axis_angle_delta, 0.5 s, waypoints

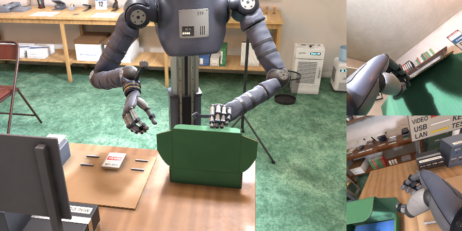R 499 -232 221, 51 57 -64, 75 -67 0, 34, tips 15 23 124, 21 71 125, 4 71 125, -12 72 122, -28 74 109. L 546 -18 213, 93 -32 -18, -17 7 -98, 0, tips 15 -38 124, 21 -53 126, 4 -53 124, -12 -51 122, -27 -55 109. Camera 1660 -313 836, -88 13 -45, 15 99 -2

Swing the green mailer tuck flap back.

right position: 0.3 -0.1 -0.1; rotation: 0.07 1.00 0.05 0.1; gripper: 3.4; thumb: 0.0 -0.1 0.0; index: 0.1 -0.1 0.0; middle: 0.0 0.0 0.0; ring: 0.0 0.1 0.0; little: 0.0 0.0 0.0
left position: -0.1 0.0 -1.1; rotation: 0.24 0.97 -0.07 1.1; gripper: 0.0; thumb: 0.0 -0.1 -0.1; index: 0.0 0.1 0.0; middle: 0.0 0.0 0.0; ring: 0.0 0.0 0.0; little: 0.0 0.0 0.0
